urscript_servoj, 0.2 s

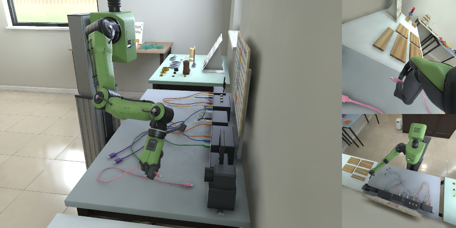R joints 25 35 70 -93 74, 491 -526 78, -6 8 -99, 1 -100 -8, 0, tips 17 36 105, 19 56 107, 7 45 62, -10 43 55. Torso joints 763. Base. Camera 835 -1228 663, -34 85 -41, 93 37 0
servoj([0.4290, 0.6185, 1.2260, -1.6282, 1.2857])
rq_move(255)
set_thumb([0.017, 0.036, 0.105])
set_index([0.019, 0.056, 0.107])
set_middle([0.007, 0.045, 0.062])
set_ring([-0.010, 0.043, 0.055])
set_torso([0.763])
set_base([0.000, 0.000, 0.0000])

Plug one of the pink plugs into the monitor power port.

servoj([0.4377, 0.6350, 1.2226, -1.7129, 1.2902])
set_thumb([0.021, 0.053, 0.096])
set_index([0.022, 0.040, 0.096])
set_base([0.000, 0.000, -0.0001])
